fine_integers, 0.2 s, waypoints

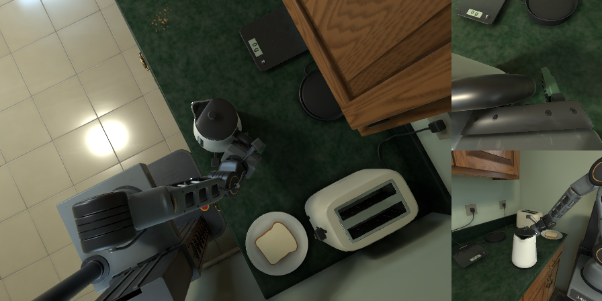R 62 -445 1026, 34 -69 -64, -87 -49 7, 50. Camera 15 -327 2027, 7 -4 -100, -45 -89 0
6236,-44473,102589,21614,-12145,9573,5035

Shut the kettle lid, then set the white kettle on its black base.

6230,-44476,102582,21614,-12145,9573,1035
